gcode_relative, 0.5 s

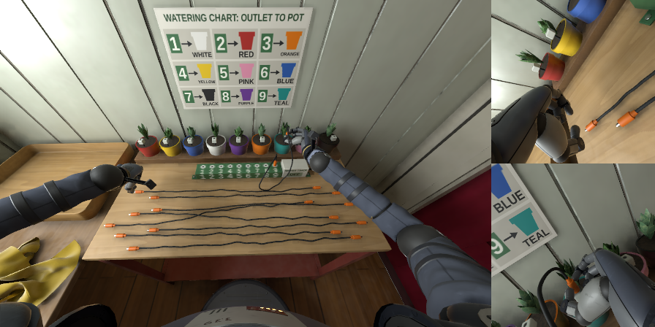R 713 -182 135, 62 71 -33, 78 -61 14, 8, tips 20 30 107, 19 59 108, 6 45 62, -10 43 56, -22 42 51. L 500 433 56, 1 37 -93, -100 -2 -2, 10, tips 18 -29 106, 18 -65 107, 6 -43 74, -10 -40 66, -21 -39 59. Base. Head 0 48. Camera 129 0 591, 67 0 -74, 0 -100 0

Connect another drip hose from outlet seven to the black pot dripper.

T1 G91 G1 X-34.3 Y-37.5 Z20.1 A-5.5 B7.2 C5.1 S10.6
T1 M100 (thumb) -1.7 1.0 -1.3
T1 M100 (index) -0.2 4.0 -0.1
T1 M100 (middle) 0.0 -1.4 10.5
T1 M100 (ring) -0.4 -2.6 5.6
T1 M100 (little) -0.6 -0.9 5.8
